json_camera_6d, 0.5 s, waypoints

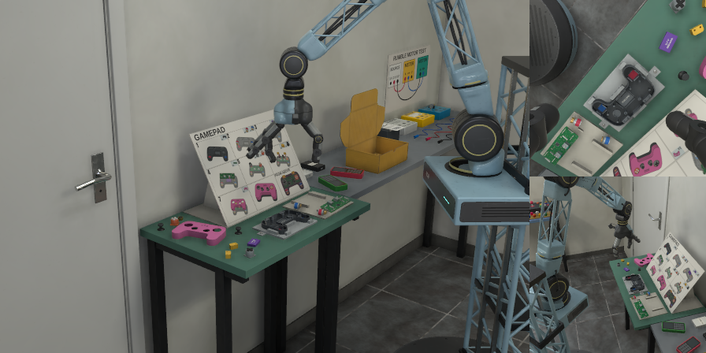R 82 -61 2021, 0 94 33, -100 -1 3, 104, tips 0 -69 176, 30 124 157, 0 58 178, -30 124 157. Camera 1683, 1 -94 -34
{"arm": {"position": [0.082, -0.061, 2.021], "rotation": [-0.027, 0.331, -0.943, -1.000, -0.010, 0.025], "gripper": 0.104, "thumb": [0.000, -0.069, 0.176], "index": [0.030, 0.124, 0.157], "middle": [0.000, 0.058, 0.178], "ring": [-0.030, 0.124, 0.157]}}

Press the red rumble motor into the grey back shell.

{"arm": {"position": [0.113, -0.052, 2.067], "rotation": [-0.837, 0.180, -0.517, -0.548, -0.281, 0.788], "gripper": 0.069, "thumb": [0.000, -0.053, 0.176], "index": [0.030, 0.124, 0.158], "middle": [0.000, 0.036, 0.163], "ring": [-0.030, 0.124, 0.158]}}
